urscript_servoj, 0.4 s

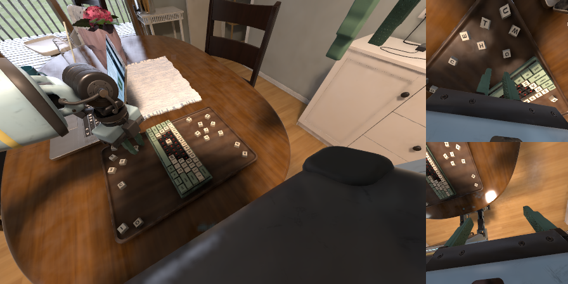R joints 47 127 19 115 -42 99 -149, 330 -373 346, 0 0 -100, 0 -100 0, 110. L joints 133 16 -103 83 -80 81 -74, 559 49 64, 0 0 -100, 65 -76 0, 25. Torso joints 302. Base. Camera 212 -36 429, 53 -29 -79, -48 -88 0
servoj([0.8125, 2.2247, 0.3233, 2.0044, -0.7379, 1.7338, -2.5996]) # right
rq_move(0) # right
servoj([2.3249, 0.2735, -1.8026, 1.4517, -1.3888, 1.4051, -1.2913]) # left
rq_move(196) # left
set_torso([0.302])
set_base([0.000, 0.000, 0.0000])

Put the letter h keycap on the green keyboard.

servoj([0.8119, 2.2227, 0.3210, 2.0070, -0.7407, 1.7326, -2.5992]) # right
servoj([2.3194, 0.4269, -1.8447, 1.5374, -1.4118, 1.3735, -0.9645]) # left
set_base([0.000, 0.000, -0.0001])
